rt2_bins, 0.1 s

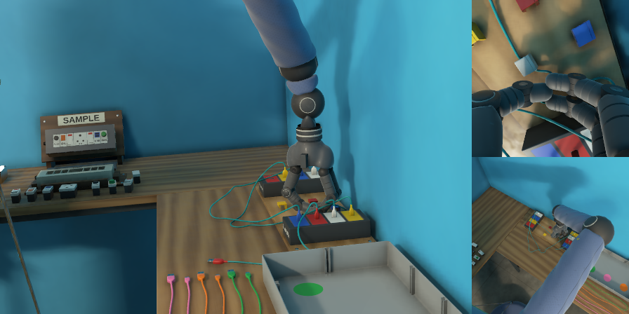R 852 -125 31, 0 -1 -100, 77 -64 1, 0, tips 0 -9 160, 15 3 161, -15 5 161. Base. Camera 340 -1481 537, 23 94 -24, 97 -25 -6

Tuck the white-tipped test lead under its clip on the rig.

0 128 128 129 128 128 106 255 128 128 128 128 128 128 128 128 128 128 128 128
